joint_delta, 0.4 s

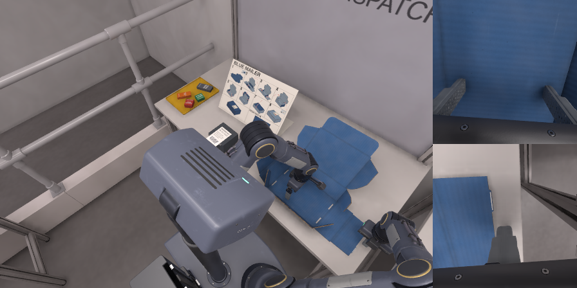R joints 17 36 8 99 -35 47 13, 472 -295 828, 0 0 -100, 1 -100 0, 0. L joints -35 53 -19 95 -5 41 -63, 467 33 815, 0 0 -100, -100 -1 0, 110. Torso joints 476. Base. Camera -48 -148 1831, 33 50 -80, 76 -65 -9

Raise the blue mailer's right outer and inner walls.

R507512509502483491521501 L504506501503501489500501 T499 B500500500
